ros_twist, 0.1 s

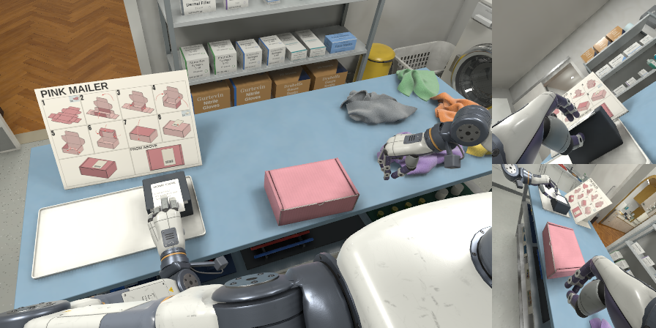R 462 -235 156, 0 0 -100, 61 79 0, 0, tips 15 37 121, 25 52 126, 5 51 126, -10 43 56, -22 42 51. L 520 339 80, 86 8 -50, -50 -5 -87, 30, tips 15 -25 124, 23 -69 126, 6 -70 126, -10 -40 66, -21 -39 60. Base. Camera -34 267 833, 66 -15 -74, -21 -98 1

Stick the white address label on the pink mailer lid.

right_twist: {linear: {x: 0.000, y: 0.000, z: 0.000}, angular: {x: 0.00, y: 0.00, z: 0.00}}
right_gripper: {position: 0.000}
right_thumb: {thumb_x: 0.027, thumb_y: 0.156, thumb_z: -0.079}
right_index: {index_x: -0.029, index_y: -0.080, index_z: -0.045}
right_middle: {middle_x: -0.008, middle_y: -0.078, middle_z: -0.052}
right_ring: {ring_x: 0.000, ring_y: 0.000, ring_z: 0.000}
right_little: {little_x: 0.000, little_y: 0.000, little_z: 0.000}
left_twist: {linear: {x: 0.000, y: 0.000, z: 0.000}, angular: {x: 0.00, y: 0.00, z: 0.00}}
left_gripper: {position: 0.024}
left_thumb: {thumb_x: 0.001, thumb_y: -0.042, thumb_z: 0.000}
left_index: {index_x: 0.000, index_y: 0.060, index_z: 0.000}
left_middle: {middle_x: 0.000, middle_y: 0.040, middle_z: 0.000}
left_ring: {ring_x: 0.000, ring_y: 0.000, ring_z: 0.000}
left_little: {little_x: 0.000, little_y: 0.000, little_z: 0.000}
cmd_vel: {linear: {x: 0.000, y: 0.000}, angular: {z: 0.00}}
